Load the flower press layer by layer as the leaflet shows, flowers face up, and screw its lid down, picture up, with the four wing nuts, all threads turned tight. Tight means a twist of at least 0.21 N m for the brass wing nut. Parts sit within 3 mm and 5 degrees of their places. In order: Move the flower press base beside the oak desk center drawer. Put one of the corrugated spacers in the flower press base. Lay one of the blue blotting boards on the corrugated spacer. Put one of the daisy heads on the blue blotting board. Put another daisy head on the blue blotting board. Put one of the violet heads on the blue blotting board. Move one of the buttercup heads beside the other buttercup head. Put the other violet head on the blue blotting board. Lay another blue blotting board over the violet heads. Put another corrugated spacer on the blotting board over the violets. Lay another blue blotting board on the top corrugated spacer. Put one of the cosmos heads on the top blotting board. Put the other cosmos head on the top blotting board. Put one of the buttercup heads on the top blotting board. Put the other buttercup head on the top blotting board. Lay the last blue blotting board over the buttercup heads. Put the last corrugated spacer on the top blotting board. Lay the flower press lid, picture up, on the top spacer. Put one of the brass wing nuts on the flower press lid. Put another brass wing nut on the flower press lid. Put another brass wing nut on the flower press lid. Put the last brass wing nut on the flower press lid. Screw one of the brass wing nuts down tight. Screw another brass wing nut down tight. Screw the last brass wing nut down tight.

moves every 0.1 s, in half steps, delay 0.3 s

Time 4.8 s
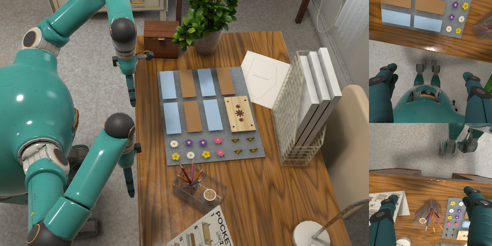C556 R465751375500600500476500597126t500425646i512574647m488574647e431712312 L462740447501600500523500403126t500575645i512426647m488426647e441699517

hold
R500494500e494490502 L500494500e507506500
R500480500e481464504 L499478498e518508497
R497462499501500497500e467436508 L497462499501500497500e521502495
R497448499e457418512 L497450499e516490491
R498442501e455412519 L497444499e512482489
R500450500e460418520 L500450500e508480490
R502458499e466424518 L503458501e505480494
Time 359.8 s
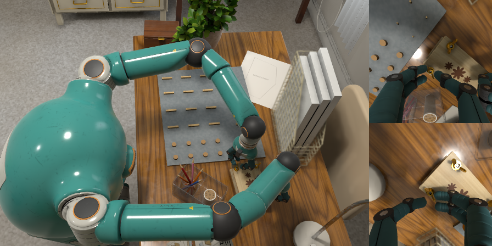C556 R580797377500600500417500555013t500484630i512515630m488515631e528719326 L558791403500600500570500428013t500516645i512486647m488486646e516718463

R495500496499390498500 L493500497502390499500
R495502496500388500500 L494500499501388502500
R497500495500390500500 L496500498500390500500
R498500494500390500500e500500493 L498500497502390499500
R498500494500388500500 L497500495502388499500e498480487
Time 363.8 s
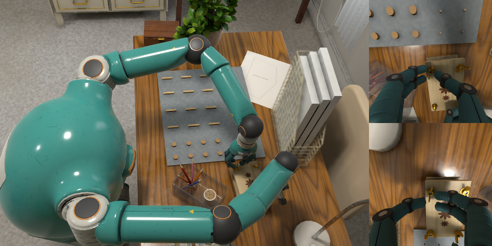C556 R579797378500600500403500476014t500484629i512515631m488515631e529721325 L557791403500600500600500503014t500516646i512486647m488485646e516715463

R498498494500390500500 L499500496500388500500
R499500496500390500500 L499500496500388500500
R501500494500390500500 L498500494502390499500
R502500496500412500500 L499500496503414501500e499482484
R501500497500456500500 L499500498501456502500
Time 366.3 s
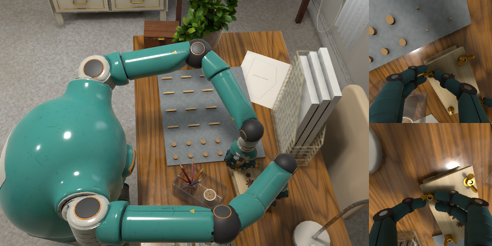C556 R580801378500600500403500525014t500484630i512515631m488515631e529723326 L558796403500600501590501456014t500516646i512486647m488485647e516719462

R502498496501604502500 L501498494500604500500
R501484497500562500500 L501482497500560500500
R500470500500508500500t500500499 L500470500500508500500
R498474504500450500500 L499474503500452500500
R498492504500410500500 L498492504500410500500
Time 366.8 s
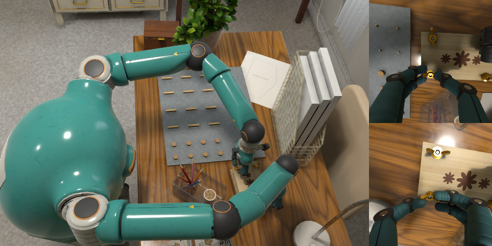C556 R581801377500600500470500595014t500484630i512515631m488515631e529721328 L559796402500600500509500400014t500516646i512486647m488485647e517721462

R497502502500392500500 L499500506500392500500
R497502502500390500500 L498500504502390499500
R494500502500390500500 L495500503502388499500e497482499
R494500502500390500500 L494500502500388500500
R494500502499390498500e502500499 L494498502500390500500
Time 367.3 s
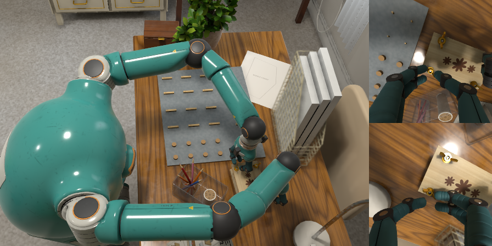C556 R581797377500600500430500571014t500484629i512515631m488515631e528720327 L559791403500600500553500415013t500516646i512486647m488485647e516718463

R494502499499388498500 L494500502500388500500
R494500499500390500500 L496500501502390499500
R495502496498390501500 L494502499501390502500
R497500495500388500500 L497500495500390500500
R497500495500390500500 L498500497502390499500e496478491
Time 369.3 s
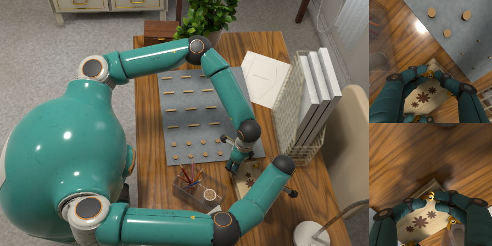C556 R578801377500600500456500410013t500484629i512515631m488515631e529725323 L556796403500600500562500578014t500516646i512486647m488485647e516714461

R506500501500614500500 L504500499500612500500
R506500501500614500500 L506500498499614498500
R504500499500612500500 L505502497498614501500
R506500498500612500500 L505500497498614501500
R505500497500612500500 L504500495500612500500
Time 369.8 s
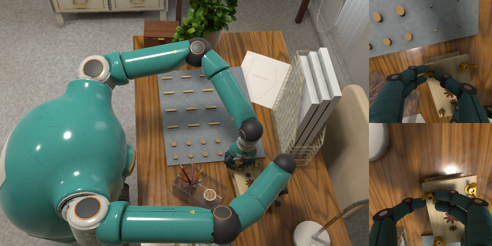C556 R579801378500600500400500494014t500484630i512515631m488515631e529723326 L558796404500600500599500486014t500516646i512486647m488485647e516717462

R502500496500612500500 L501500494499612498500
R502496496502604499500t500501500 L501498494500604500500m500501500e501504497
R502484499500560500500 L501484497500560500500
R500470500500506500500i500500501 L500470500500506500500
R498476501500450500500 L499474503500450500500m500501499
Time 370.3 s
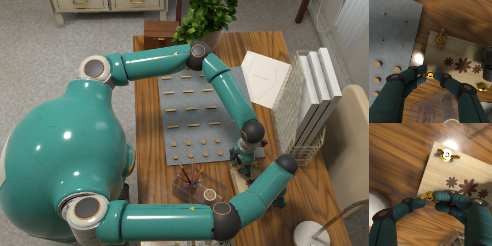C556 R581801377500600500445500583015t500483630i512515630m488515631e529722327 L559796403500600501537501407014t500516645i512486647m488484647e517722462

R497492502500410500500 L499490506500410500500
R498502504500394500500e500504500 L499500506500394500500e498484504
R497502502500390500500 L496500505500390500500
R495500503500388500500 L495500503502388499500m500499501
R493500500498390501500 L495500503502390499500
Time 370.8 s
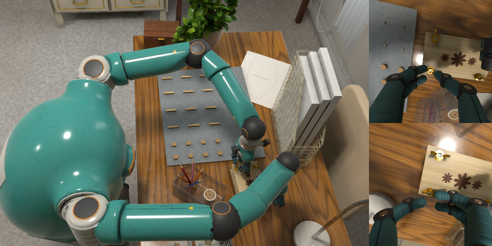C556 R581797377500600500446500584014t500484630i512515631m488515631e528720326 L559791403500600500536500407013t500516645i512486647m488486646e516719462

R493500500500390500500 L496500501500390500500
R494502499500390500500 L496500501500390500500
R494500499500390500500 L494500499501390502500e497480492
R496500498499390498500 L494500499501388502500
R497500495500388500500 L495500496502388499500
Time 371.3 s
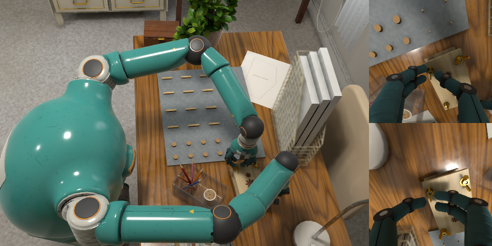C556 R579797378500600500400500507014t500484630i512515631m488515631e529722325 L558792403500600500596500472014t500516645i512486647m488484647e516715463

R497502495500388500500 L495500496502390499500
R498500494500390500500 L497500495500390500500
R498500494500390500500 L497500495500390500500
R499500496500390500500 L498500494502390499500
R501500494500396500500e499500496 L499500496502396499500
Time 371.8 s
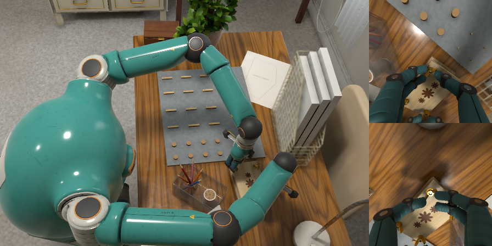C556 R578797377500600500452500413014t500484630i512515631m488515631e529724323 L556792403500600500566500575014t500516645i512486647m488484647e515710461

R502500496500434500500 L502498496500434500500
hold
L501500502500496500500
hold
L500500500
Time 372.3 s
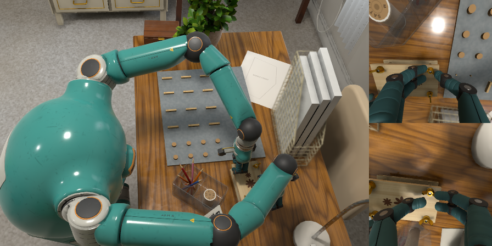C556 R578797375500600500538500407014t500484630i512515631m488515631e529725321 L556792401500600500483500599014t500516645i512486647m488484647e515707458

R500502500 L500502500
R500516500 L500518500
R500528500500508500500 L500532500500508500500
R499522503500546500500 L498524501500546500500e504514499
R499508506500588500500 L499508503498588501500e503514508
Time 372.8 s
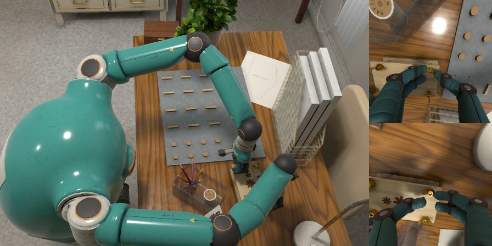C556 R578797376500600500539500408014t500484630i512515631m488515631e529725321 L556792402500600500481500598014t500516645i512486647m488484647e515707458

R499500506500608500500 L502500506498610501500e502516513
R501500504500610500500 L502500506500612500500
R502500506500614500500i500500499 L503500505500614500500m500501499
R503502505500614500500 L502502503498614501500
R503500505500614500500t500499500 L505500504498612501500
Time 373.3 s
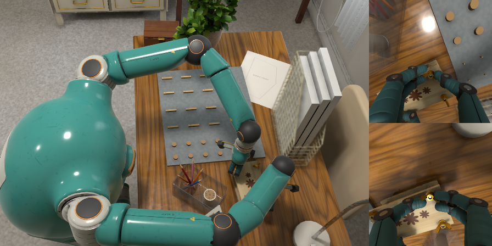C556 R578801376500600500476500403014t500484630i512515631m488515631e529727322 L556796402500600500544500590014t500516645i512486647m488484647e516711459

R505500504500612500500 L506500501498612501500
R504500502500612500500e501488512 L506500501500614500500
R506500501500612500500 L504500499499614498500m500501500e501506502
R506498501500612500500 L505500497497612499500
R506500498500614500500 L505500497498612501500
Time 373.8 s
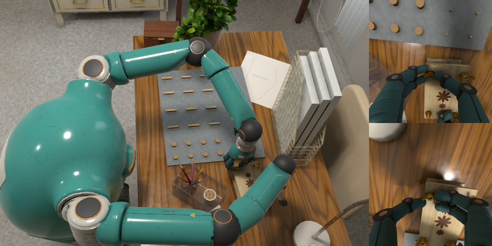C556 R579801378500600500404500473014t500484629i512515630m488515631e529725324 L557796403500600500600500506014t500516645i512486647m488485646e516716462

R506500498500614500500 L504502495500612500500
R505500497500612500500t500501500 L504500495500614500500
R502500496502612499500i500500501 L501500494500614500500
R502496496502604499500 L501498494498604501500t500501500m500501500
R501484497500562500500 L501484497500562500500
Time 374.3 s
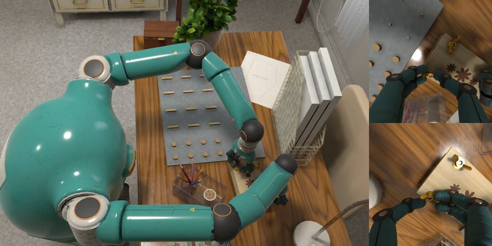C556 R581801377500600500429500570014t500483630i512515630m488515631e529723327 L559796403500600500556500417013t500516645i512486647m488485647e517720462

R500472500500506500500 L500470500500506500500
R499474503500450500500 L499472503500450500500e496472501
R497492502498410501500 L499490506500410500500
R495502503498392501500 L499500506502392499500t500499500
R495502503500390500500 L496502505502390499500m500499500
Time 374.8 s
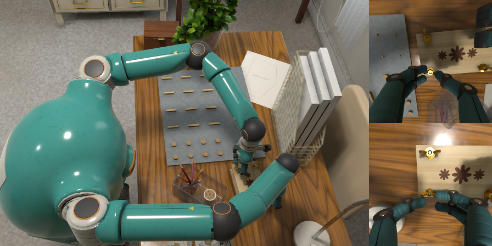C556 R581798377501600500475500597014t500484630i512515631m488515631e529720327 L559793402500600500504500400014t500517646i512486647m488485647e517720462

R497500502500390500500i500500499 L495500503500390500500
R496500501500390500500 L494500502500388500500
R494500502500390500500e501504494 L494500502500388500500
R494500499500388500500 L496500501502390499500e497480495
R494500499500388500500 L496500501503390501500
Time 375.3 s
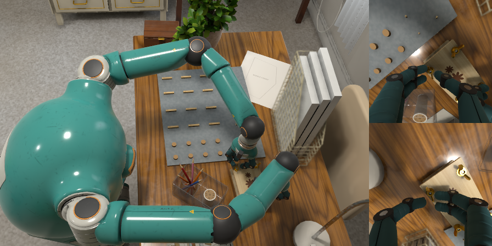C556 R580797378500600500404500528014t500484630i512515631m488515631e529722325 L558792403500600500588500453014t500516645i512486647m488485647e516716463

R495500496500390500500 L495498496500388500500
R495504493500390500500 L495502496500390500500
R497500495500390500500 L496500498500390500500
R498498494499390498500 L497500495500390500500e498480487
R499500496499388498500 L497500495500388500500
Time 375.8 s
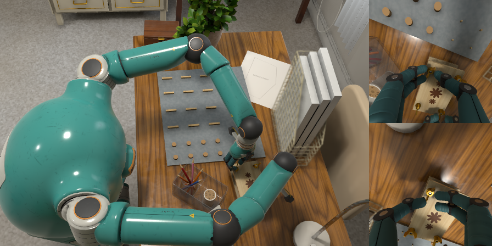C556 R578797377500600500427500432014t500484630i512515630m488515631e529723324 L556792403500600500586500552014t500516645i512486647m488485647e515712462

R499500496500390500500e499502496 L498500494503388501500
R501502494500398500500 L501502494503398501500
R502518496500434500500 L501516497500436500500
R500532500500482500500 L500532500500482500500
R501520504500542500500 L499524503500542500500
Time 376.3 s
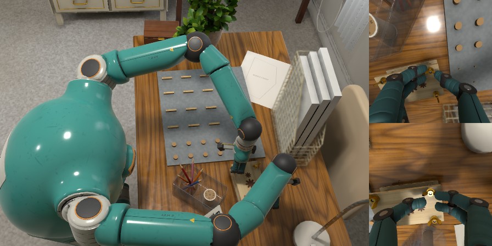C556 R578797376500600500520500402014t500484630i512515630m488515631e529725321 L556792402500600501501499600014t500516645i512486647m488485647e515707458

R498508504500588500500 L501508504498588501500
R499500506500608500500 L500500507497608499500
R501500504500610500500 L502500506497610499500m500501500
R502500506500612500500e500488510 L503500505500610500500
R503500505500612500500 L505500504500612500500
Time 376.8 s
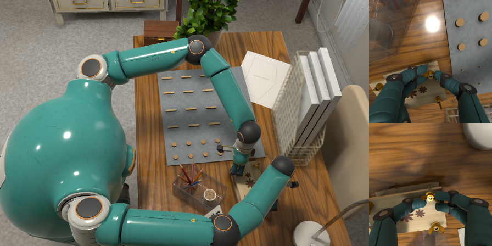C556 R578801376500600500497500400014t500484630i512515630m488515631e529727322 L556796402500600500524500597014t500516645i512486647m488484647e515710458

R503500505500610500500 L504500502500612500500
R505500504500610500500i500499501 L504500502498610501500t500501500
R504500502500612500500t500499500 L506500501498610501500e501510504
R504500502502612499500 L507500500500612500500m500501499
R506500501502612499500 L506500498500612500500
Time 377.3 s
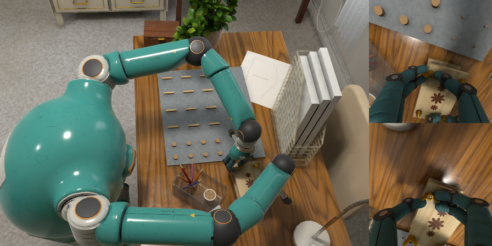C556 R579801377500600500418500443014t500484630i512515630m488515631e529726324 L557796403500600500592500538014t500516645i512486647m488485647e516715461

R507500500500610500500 L505500497498610501500
R506500498500598500500t500501500 L505500497497598499500
R503500498500584500500i500501500e499488506 L502500496499586498500
R503500498501576502500 L502500496500578500500
R503500498500572500500i500501499 L502500496500572500500
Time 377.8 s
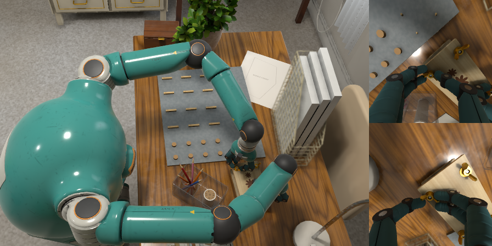C556 R580802378500600500413500549014t500483630i512514631m488515631e529724326 L558796403500600500575500434014t500516645i512486647m488485646e516719462

R502500499500568500500t500501499 L502500496500566500500t500499500e501500494
R502500499500562500500 L501500497500562500500m500501500
R501500497500556500500 L499500496498558501500
R502498499500552500500 L498500497498552501500
R502498499500544500500 L499500498500542500500t500501500
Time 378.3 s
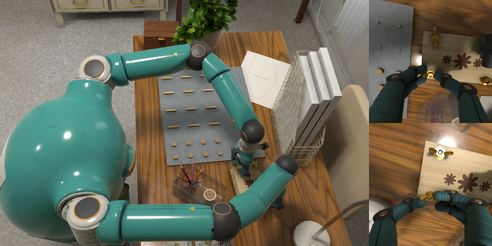C556 R581802377500600500463500593014t500484630i512515630m488515631e529722327 L559796402500600501517501401014t500516645i512486647m488485646e517721462

R502498499502534499500 L499500498500534500500m500502500
R502498499502518499500t500501500 L498500497500520500500
R503498501500508500500i500500501
Lt500501501m500503499
hold
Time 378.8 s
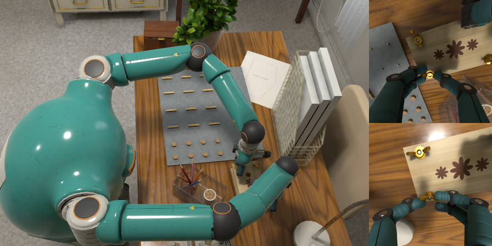C556 R581802376500600500501500600014t500484629i512515630m488515631e529721327 L559796402500600501478501402014t500515645i512486647m488484647e517722462

Lm500504499
Lt500502500
hold
hold
hold
Rt500502499i500501500 L498500497498502501500m500504499
Lt500502501
Lm500505498
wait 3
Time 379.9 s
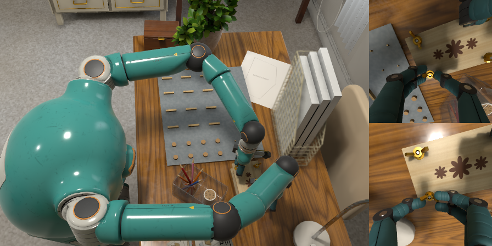C556 R581802376500600500502500600014t500484630i512515631m488515631e529721327 L559796402500600500477500403014t500516646i512486647m488484647e517722462

R503498501500512500500i500501500 L497500495500518500500t500502500
R503498501500520500500 L497500495500534500500
R503500501502522499500t500502499 L497500495498534501500
R503498501502518499500 L497500495498528501500
R503498501500512500500 Lt500503501m500505498
L497500495500508500500
hold
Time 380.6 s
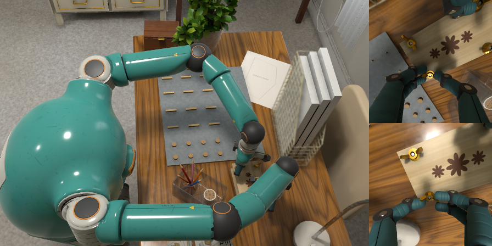C556 R581802376500600500512500599014t500484629i512515630m488515631e529721327 L559796402500600500461501408014t500516645i512486647m488485647e517723462

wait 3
Lm500506499
Rt500503499
hold
hold
R502498503500468500500t500493501i500511500m500508499 L496500498498468501500t500512501i500491500m500497499
R503496505500438500500t500483500i500522499m500517499 L497498499498438501500t500523500i500483500m500486499
R501482504500452500500t500475506i500534510m500524510 L498484501500452500500t500533498i500476500m500474498
R500466500499482498500t500477513i500519513m500517513 L499466503t500521499i500479500m500474500
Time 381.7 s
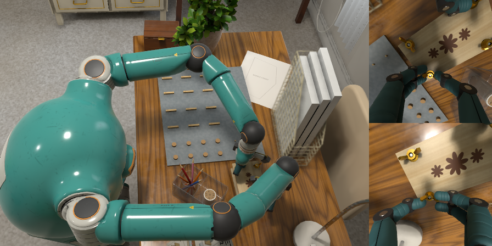C556 R581802376499600500516500599014t500484629i512515630m488515631e529721327 L559796402500600501455501411014t500516645i512486647m488485647e517723462

R500440493t500487512i500505510 L495440506t500508500m500484501e493460507
R500424478t500496508i500499506m500506506 L489422515t500499501m500493501
R498416451t500501503 L471416535
R498424426501500502500 L452424557t500498500
R499438421 L448440562
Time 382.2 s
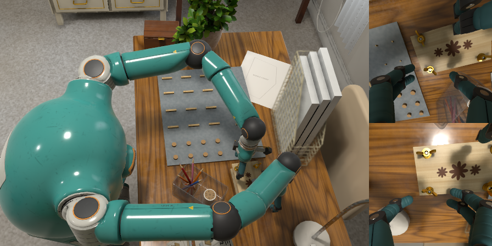C556 R581794376500600500486500599068t500456641i512544642m488539642e528718326 L558789402500600500484500401070t500547645i512460647m488459646e516718463

R498456426t500499499 L454458556501498502500
R499474445 L466472543
R502484464t500499500 L478482528
R501494484 L489494512
L498498504
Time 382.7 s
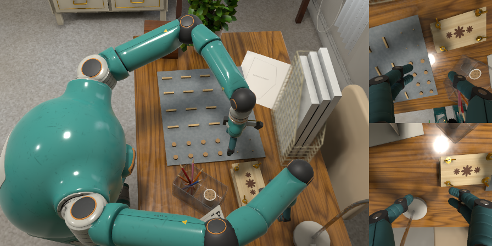C556 R581776359500600500486500599069t500457644i512543645m488544645e524708311 L548771415501600500484500401070t500544646i512458647m488457647e508707479

R500500500
hold
hold
hold
hold
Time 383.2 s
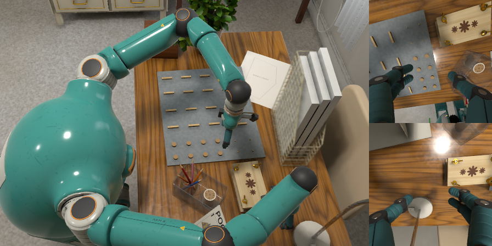C556 R581774354500600500486500599070t500456644i512543645m488543646e522707308 L545769419500600500484500401069t500544646i512458647m488457647e506705483

hold
hold
hold
hold
hold
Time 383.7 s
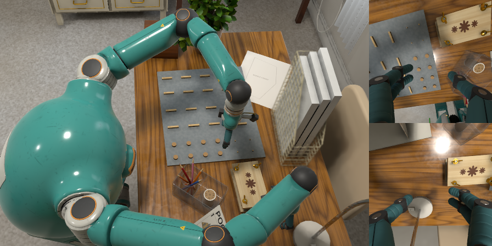C556 R581774354500600500486500599070t500456644i512543645m488543646e522707308 L545769419500600500484500401069t500544646i512458647m488457647e506705483

hold
hold
hold
hold
hold
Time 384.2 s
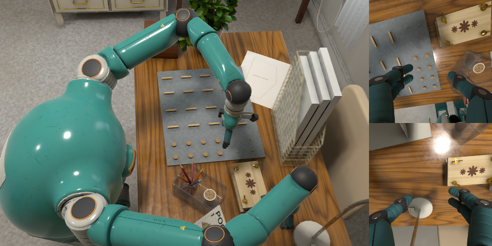C556 R581774354500600500486500599070t500456644i512543645m488543646e522707308 L545769419500600500484500401069t500544646i512458647m488457647e506705483

done
